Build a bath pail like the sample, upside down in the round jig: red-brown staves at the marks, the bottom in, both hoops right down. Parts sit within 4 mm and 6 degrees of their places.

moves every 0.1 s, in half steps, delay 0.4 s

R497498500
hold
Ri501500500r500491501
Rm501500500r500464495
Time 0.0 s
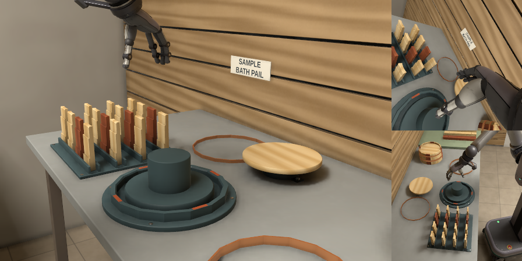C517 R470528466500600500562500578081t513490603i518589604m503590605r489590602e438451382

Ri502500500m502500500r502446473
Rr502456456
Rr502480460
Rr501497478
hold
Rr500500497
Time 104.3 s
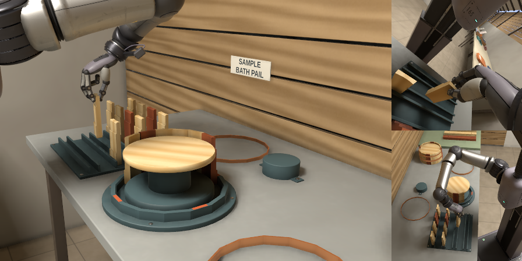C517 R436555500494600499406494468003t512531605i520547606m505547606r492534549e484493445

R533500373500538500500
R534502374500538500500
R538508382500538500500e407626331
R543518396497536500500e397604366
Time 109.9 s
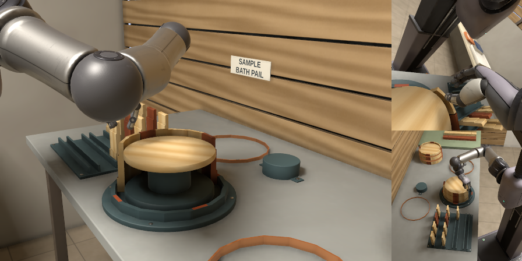C517 R460556450493600500402494520024t513521605i519557606m506557606r492535553e470524378

hold
B499501499
B496507491
B489517477
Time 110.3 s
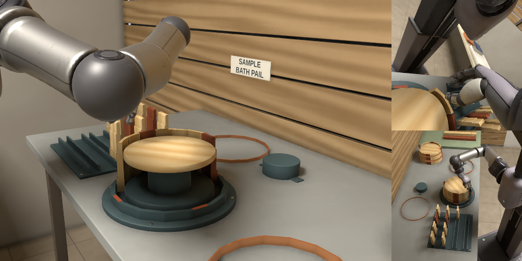C517 R460555450493600499402493520022t513522605i519557606m506557605r492534555e470524378

B482530461
B477541448
B473548439
B472551435
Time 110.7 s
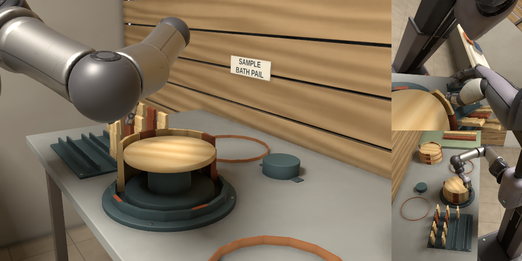C517 R458555447492600499403493524022t513522605i519557606m506557605r492534555e464524375

B472551436
B474547440
B478539449
B484529462
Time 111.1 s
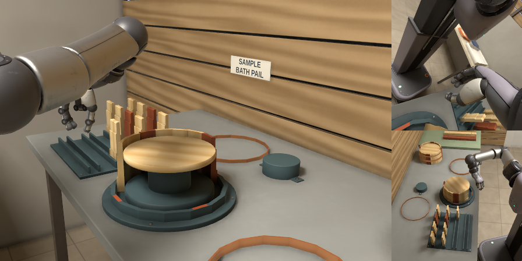C517 R435555433493600501409493540022t513522605i519557606m506557605r492534555e431524361

B491517478
hold
hold
hold
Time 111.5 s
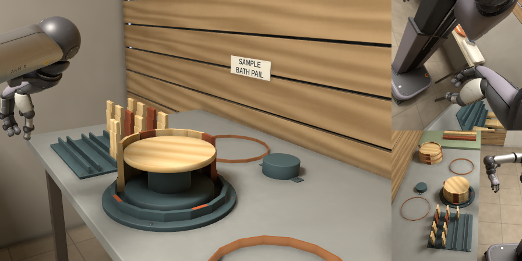C517 R415554424494600502416494554022t513522605i519557606m506557605r492534555e399524353

hold
hold
hold
hold
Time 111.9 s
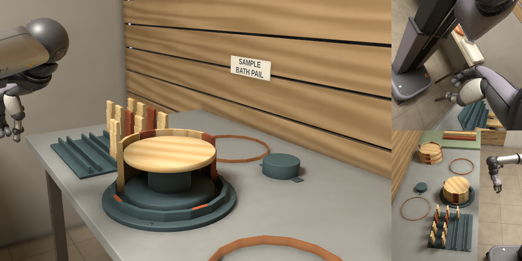C517 R415555423493600502417493555022t513522605i519557606m506557605r492534555e397524353

hold
hold
R503500503496502499500
R512500502490508497500
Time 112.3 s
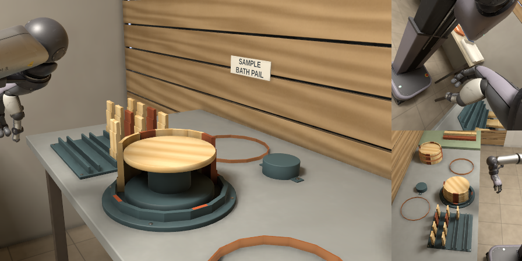C517 R414555423493600502417493555022t513522605i519557606m506557605r492534555e397524353

R524500502481514495500
R537500504472522493500
R551500507465528490500
R561498513460536486500
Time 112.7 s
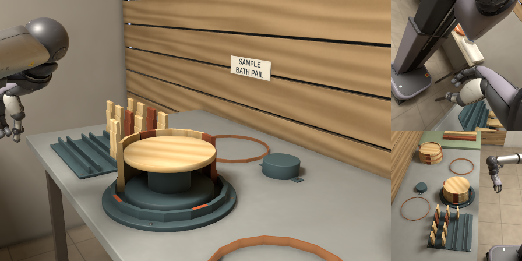C517 R415555423494600500418495556022t513522605i519557606m506557605r492534555e398524353

R573494520457544481500
R580490531453550475500
R587488544453556470500
R591486563456562465500
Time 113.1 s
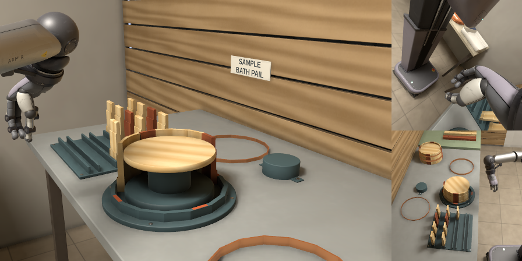C517 R423555424498598481428512568022t513522605i519557606m506557605r492534555e405518356

R591482581464566458500e578444585
R588480601472568455500e574450600
R579480622483568451500e570460615
R570482643493568448500e562466624
